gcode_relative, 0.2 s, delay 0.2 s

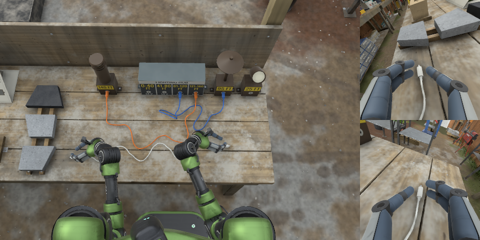R 504 -241 57, 7 -86 -50, -91 -26 32, 24, tips 0 -21 145, 12 20 146, -12 20 147. L 450 436 57, -7 86 -50, 94 -12 -32, 24, tips 0 21 145, 12 -20 147, -12 -20 147. Base. Camera 64 -35 1485, 36 -1 -93, 0 -100 1

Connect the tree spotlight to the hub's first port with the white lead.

T1 G91 G1 X-3.2 Y-5.2 Z-13.6 A0.0 B0.0 C0.0 S7.8
T1 M100 (thumb) 0.0 1.4 -0.1
T1 M100 (index) 0.0 -1.1 -0.1
T1 M100 (middle) 0.0 -1.1 -0.1
T2 G91 G1 X-4.5 Y5.1 Z-13.8 A0.0 B0.0 C0.0 S6.7
T2 M100 (thumb) 0.0 -1.5 -0.1
T2 M100 (index) 0.0 1.1 -0.1
T2 M100 (middle) 0.0 2.2 -0.1
